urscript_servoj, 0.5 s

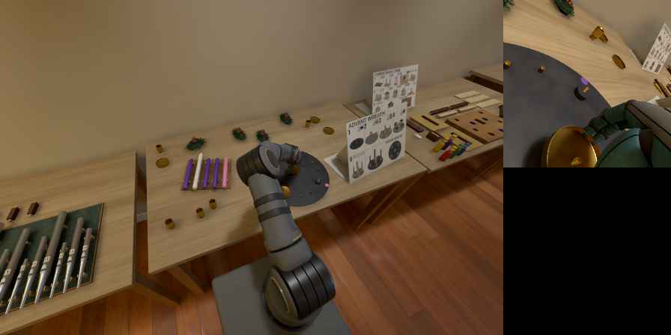R joints -4 63 -45 86 46 17 9, 529 -299 56, 0 0 -100, 49 -87 0, 61, tips 13 2 105, 18 76 105, 3 76 105. Torso joints 594. Base. Head -22 48. Camera 13 129 765, 62 -25 -74, -37 -93 0
servoj([-0.0746, 1.1040, -0.7916, 1.5022, 0.7949, 0.2927, 0.1506])
rq_move(62)
set_thumb([0.013, 0.002, 0.105])
set_index([0.018, 0.076, 0.105])
set_middle([0.003, 0.076, 0.105])
set_torso([0.594])
set_base([0.000, 0.000, 0.0000])
set_head([-0.3833, 0.8369])

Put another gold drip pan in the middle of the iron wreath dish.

servoj([-0.0734, 1.1062, -0.7893, 1.5008, 0.7948, 0.2899, 0.1516])
rq_move(32)
set_thumb([0.013, -0.005, 0.105])
set_index([0.018, 0.083, 0.105])
set_middle([0.003, 0.083, 0.105])
